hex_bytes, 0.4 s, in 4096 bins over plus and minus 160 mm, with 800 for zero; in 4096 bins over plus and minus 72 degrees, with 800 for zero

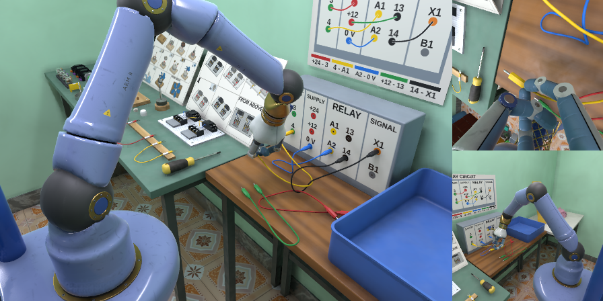R 74 490 826, -19 89 41, 35 45 -82, 12, tips 0 28 101, 7 -1 142, -8 -1 142. Base. Camera 582, -1 50 86, 100 2 0

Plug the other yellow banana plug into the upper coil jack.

95F7EF5CE7788DDAB4E7C800800800800800800800800800800800800
